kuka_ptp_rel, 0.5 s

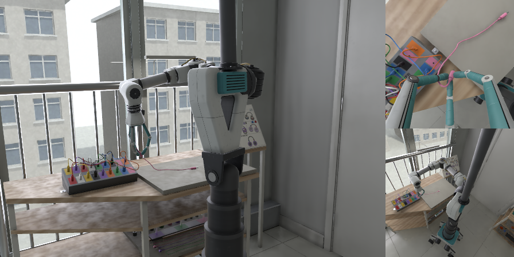R joints 101 24 -106 96 -92 84 75, 518 -44 152, 11 -16 -98, -99 5 -12, 8, tips 0 -8 199, 13 8 199, -6 4 199. Torso joints 350. Base. Camera -628 870 533, 65 -74 -18, -75 -66 -1

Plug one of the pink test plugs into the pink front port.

PTP_REL {A1 -1.87, A2 11.19, A3 2.48, A4 9.54, A5 -10.05, A6 -14.13, A7 7.42}
GRIP(0.0)
SET_torso({t1 -3.7})
